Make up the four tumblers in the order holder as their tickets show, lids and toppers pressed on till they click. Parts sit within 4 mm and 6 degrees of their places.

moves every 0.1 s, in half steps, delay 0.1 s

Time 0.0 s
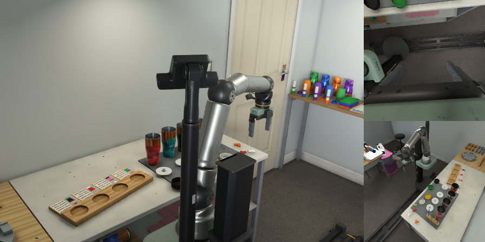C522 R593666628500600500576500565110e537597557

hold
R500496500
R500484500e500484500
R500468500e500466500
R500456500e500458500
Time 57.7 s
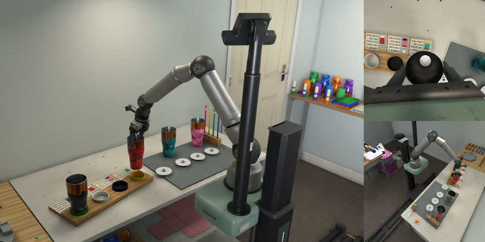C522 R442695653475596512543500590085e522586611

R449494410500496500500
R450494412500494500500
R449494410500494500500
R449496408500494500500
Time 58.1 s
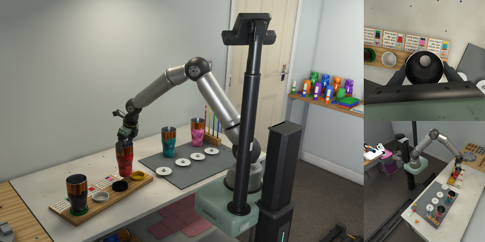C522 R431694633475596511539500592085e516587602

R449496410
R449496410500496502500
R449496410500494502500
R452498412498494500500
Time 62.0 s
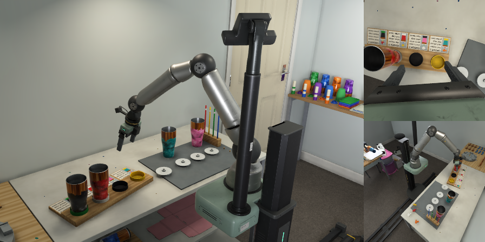C522 R439688635474596513545500589098e522581598

R566496587500508500500
R566498587500510500500
R565496587500510500500
R565496587502508500500
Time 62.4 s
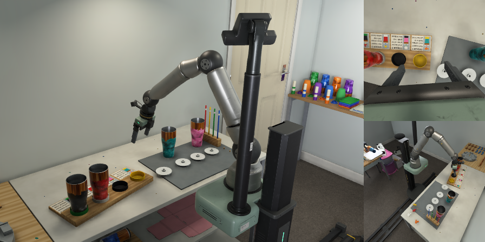C522 R455687657474595516551500586098e532579606

R565496587502508502500
R566496587500508502500
R567496589500508500500
R565498589500508500500
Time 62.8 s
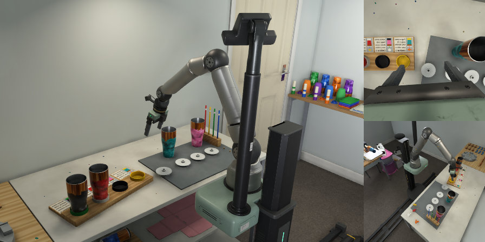C522 R470686676475595518556500583098e538579613

R565496587500510502500
R566496587502510502500
R566496587502508500500
R565498587500508500503
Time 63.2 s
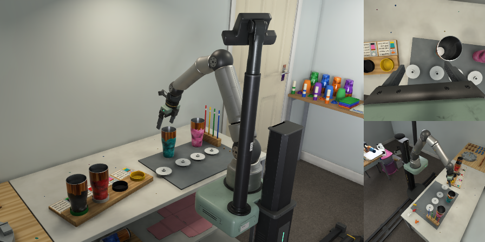C522 R483686693475595520561500579098e542581619

R565496589500510502500
R566496587502510502500
R566496587502508500500
R565498587500508500500
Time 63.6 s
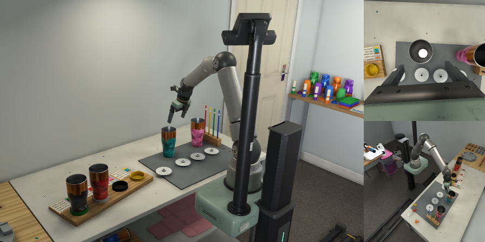C522 R500685715476595522567500574101e549586630

R565498587500508502500
R566498587502510502500
R566500587502510502500
R565506587502510500500
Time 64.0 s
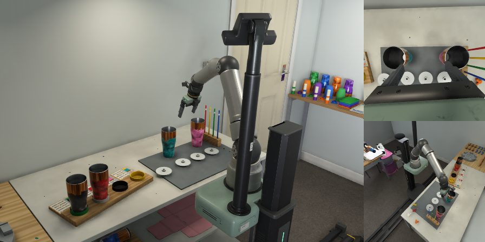C522 R512684732477594524572500570101e552591638

R565514587502510500500
R561522581500508502500
R544530558
R525534534502502500500
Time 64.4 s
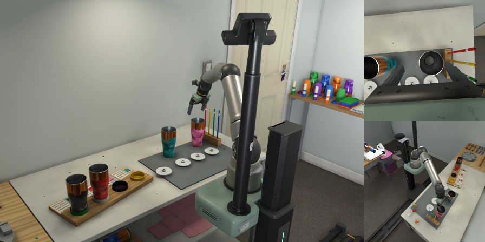C522 R527689751477594525576501565101e558605652

R509522513
hold
hold
hold
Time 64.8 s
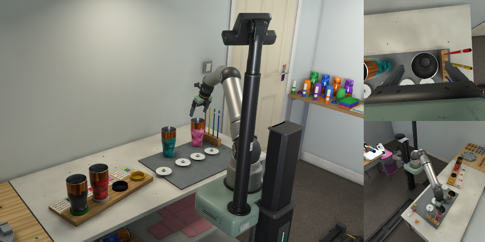C522 R528692753478594526576500565101e558607653

R498522500
R498544500
R500554500
R500550498
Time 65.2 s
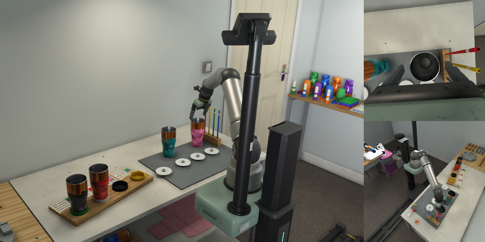C522 R528698753478594526576500565101e558609655

R500546498
R500538500
R502522500
hold
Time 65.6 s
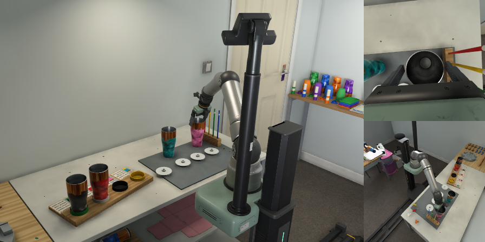C522 R528708753478594526576500565101e558613657

hold
R500498500500500500460
R500500500500500500460
R500500500500500500460
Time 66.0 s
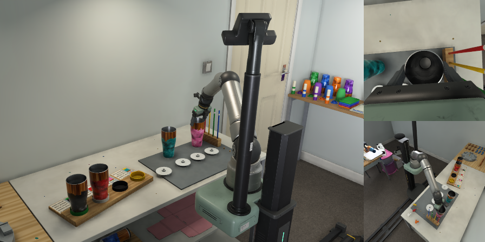C522 R528708753478594526576500565085e558613657

R500500500500500500490
R500500500500500500490
R500500500500500500490
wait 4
R496474493
R494452481
R487446447500498500500
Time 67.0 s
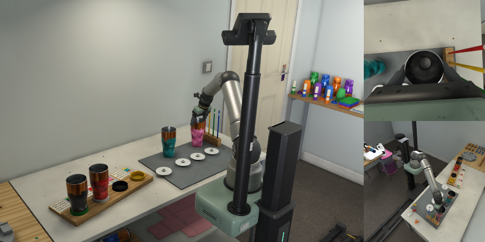C522 R528706752478594526576500565085e558612656

R481458418500496500500
R476470401500494500500
R473482397500492500500
R473492397498492500500
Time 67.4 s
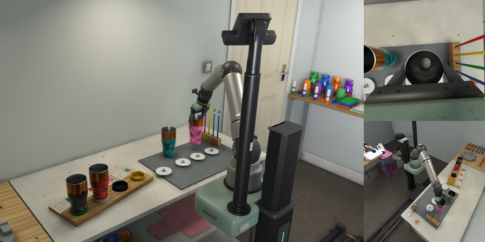C522 R523696733477594526574499567085e558593641

R473494397498494500500
R471496398500494500500
R467496397500492500500
R463498399498492500500
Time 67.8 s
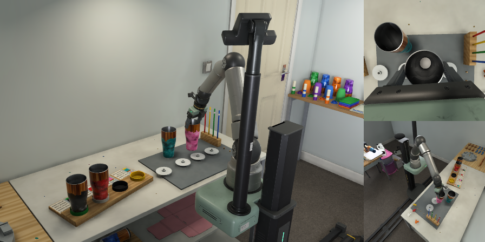C522 R518696713476594525571499571085e558585632

R462498402498494500500
R454496403498494500500
R450496406500494500500
R447496409500494500500
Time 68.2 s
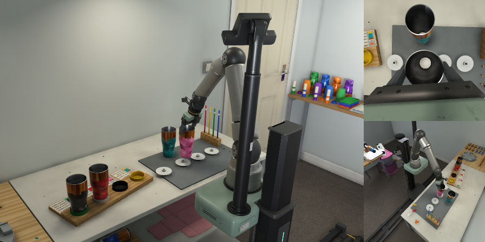C522 R507695689474594523567500575085e554577617

R443496410500494500500
R438496415500492498500
R434498417498492498500
R431498420498494500500
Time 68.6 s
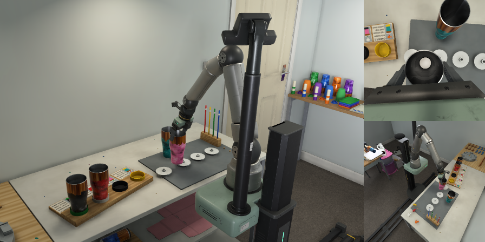C522 R494695669474594522563499578085e549574607

R427496423500494502500
R422496426500494500500
R421496430500492500500
R417496435500492500500
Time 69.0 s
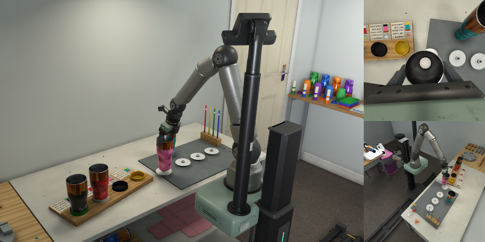C522 R480694654473594521560500580085e543573601

R414496438500494500500
R410498441500494502500
R409496443500494502500
R409496445500494500500
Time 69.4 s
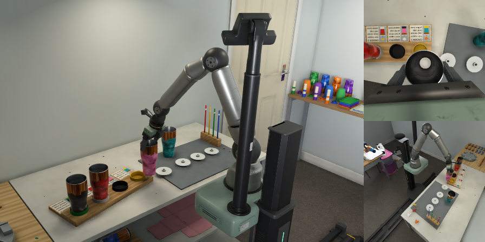C522 R461694640472594519555500583085e533576596

R410498447500492500500
R410502447500492502500
R412504450500494502500
R431508461500496500500
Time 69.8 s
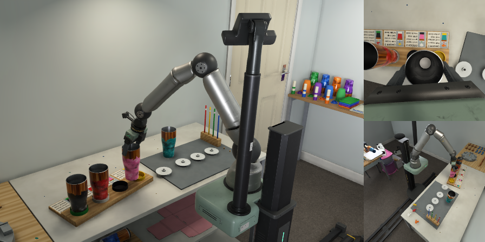C522 R440694628471594518551500586085e522580593

R454512473
R479506488
R495500497
hold
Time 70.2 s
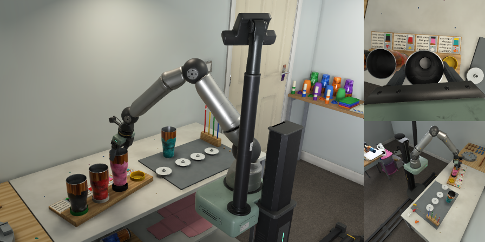C522 R429696622471594517549499587085e514585590

R500498500
R500500500
R500510500
R500522500
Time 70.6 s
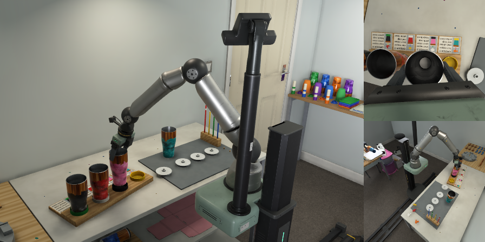C522 R429697622470594517549500587085e514585590

R500528498
R502528498
R502528500
R500526500
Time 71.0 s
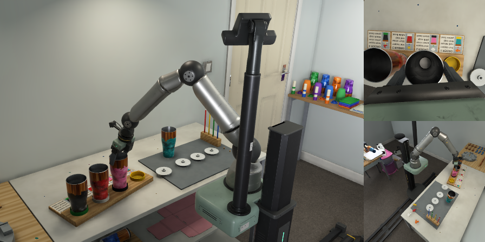C522 R429704622470594517549500587085e510588591

R500516500
hold
hold
hold
R500506498500500500514
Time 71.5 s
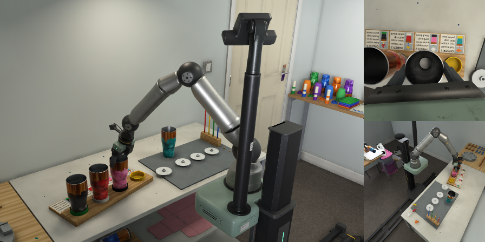C522 R429705622470594517549500587085e510589591

hold
hold
hold
R502498500
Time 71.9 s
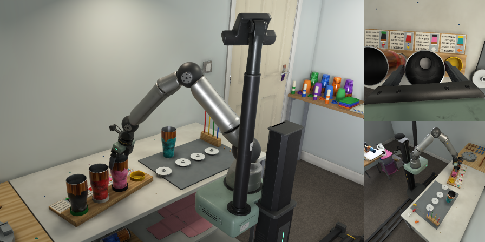C522 R429706622470594517549500587099e509589591

hold
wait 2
R500476500
R501448504
R513432522
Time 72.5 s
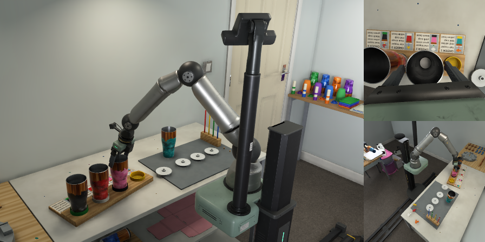C522 R429700622470594517549500587099e512586591

R525432544500502498500
R540448565498508498500
R546470578498510498500
R550486586498510498500
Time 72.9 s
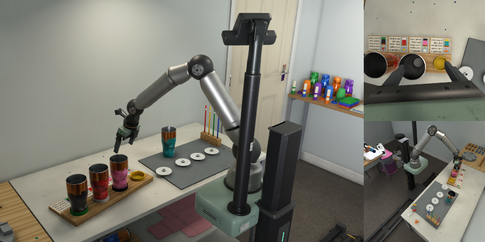C522 R437689635472594518553500585099e522581596

R553492589498510498500
R553494589500510498500
R552494587500510498500
R552494587500510498500
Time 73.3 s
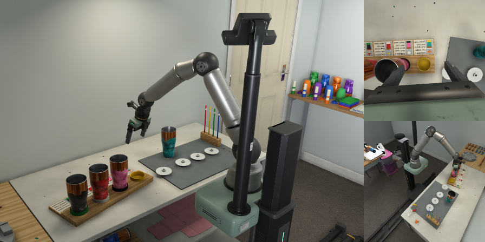C522 R449688655474595519559500580099e527581603

R550494588500510498500
R550496588500510498500
R552496587500508498500
R552492587500508498500
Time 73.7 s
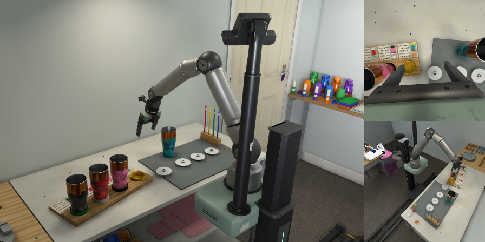C522 R460686674477595520565500576099e531582611

R552494587498510498500
R550494588498510498500
R550494588500510498503
R552496587500510500500
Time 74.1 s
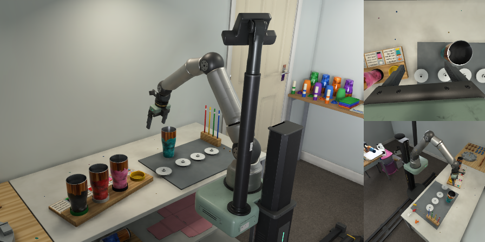C522 R472685694480596520570500571100e534585620

R552500587500510500500
R552510585500510498500e500528543
R544522579500510498500
R531534553
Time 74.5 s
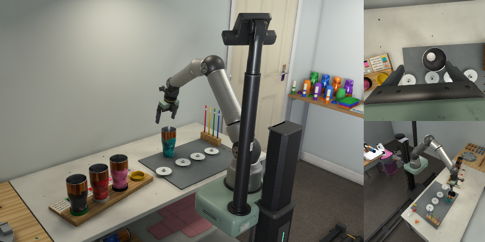C522 R482686710482596521575500566102e535589627

R516536527
R506522509
hold
hold
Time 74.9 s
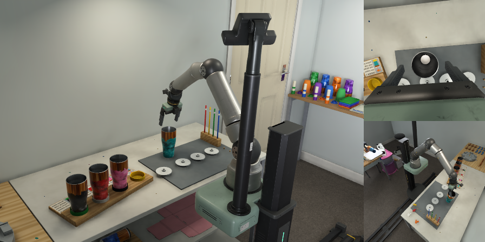C522 R485692716482596521576500565102e535594633

hold
R500522500
R500544500
R500552500
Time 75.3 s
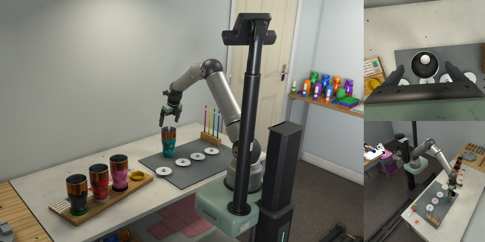C522 R485697716482596521576500565102e534595635

R500550500
R500546500
R500538500
R500522500
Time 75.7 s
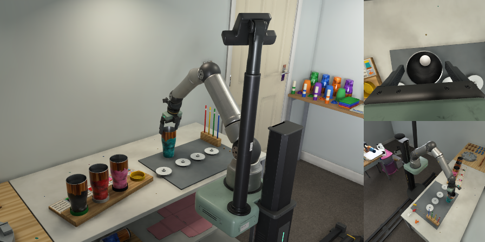C522 R485707716482596521576500565102e532599638

hold
hold
R500500498500500500460
R500500498500500500460
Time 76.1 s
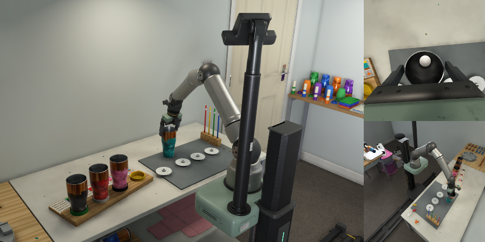C522 R485708716482596521576500565085e532600638

R500500500500500500460
R500500500500500500490
R500500500500500500490
R500500500500500500490
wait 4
R497472495
R493444483
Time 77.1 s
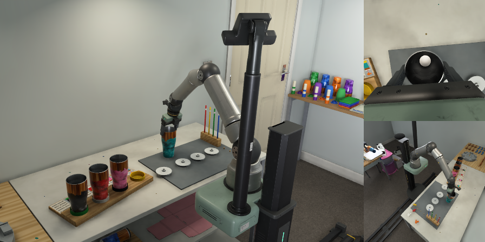C522 R485706715482596521576500565085e532599638

R476440454500496500500
R460454424500494500500
R449472408500494500500
R448486402500494500500
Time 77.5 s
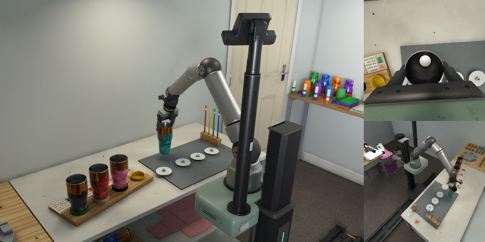C522 R479696704481596521574500567085e532592630

R448494402500492500500
R450494402500492500500
R450494402500494500500
R448494402498494500500
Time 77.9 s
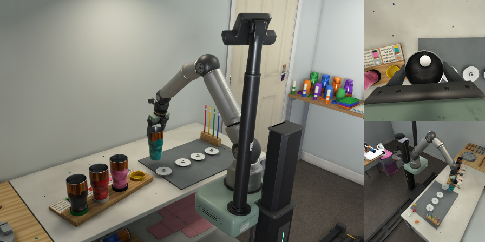C522 R466695679480596520570500571085e528585615

R448494402498492500500
R448494402500492500500
R448496402500492500500
R450500406500492500500
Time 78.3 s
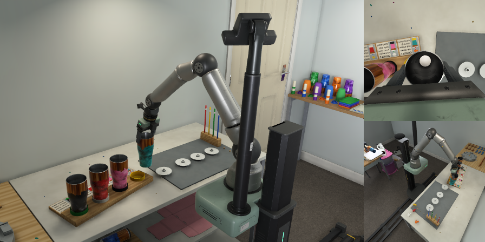C522 R454694657479596518566500575085e524582604

R463508428500494500500
R476514452
R489510476
R496502493
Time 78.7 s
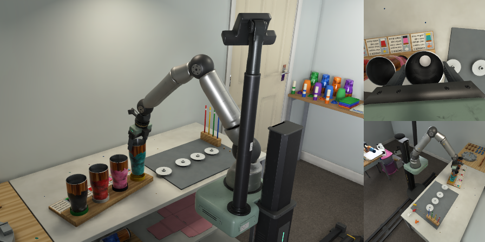C522 R448697645479596518564500577085e521583599

hold
hold
R500510500
R500522500
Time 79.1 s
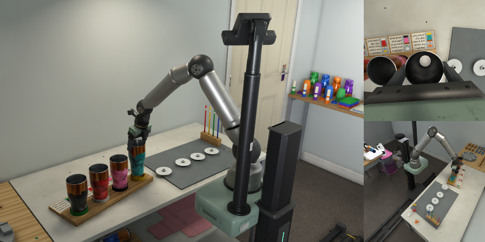C522 R448697646479596518564500577085e520583599

R500528500
R500528500
R500528500
R500526500
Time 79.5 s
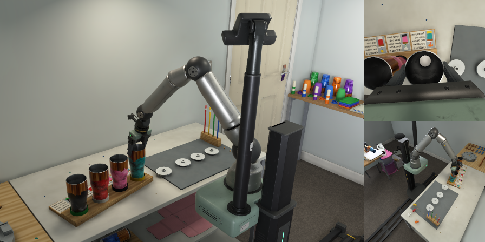C522 R448704646479596518564500577085e517586601

R502516500
hold
hold
R500506500500500500513
hold
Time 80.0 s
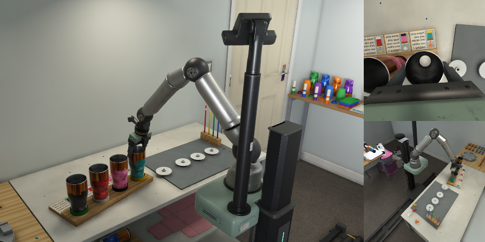C522 R448706646478596518564500577085e516586601

hold
hold
hold
hold
R500472500
